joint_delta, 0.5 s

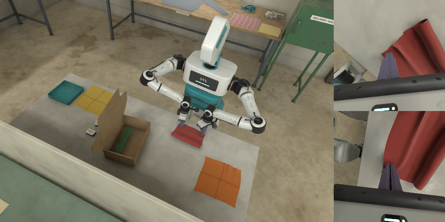R joints 96 17 -112 121 -96 69 1, 301 -37 13, 0 0 -100, 97 24 0, 2. L joints 89 39 -109 134 -104 77 160, 287 130 13, 0 0 -100, 89 -46 0, 0. Torso joints 352. Base. Camera 1275 281 1327, -59 -28 -75, -49 87 7

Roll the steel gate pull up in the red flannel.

R498500500488502499488501 L499500500489501498490504 B500500500
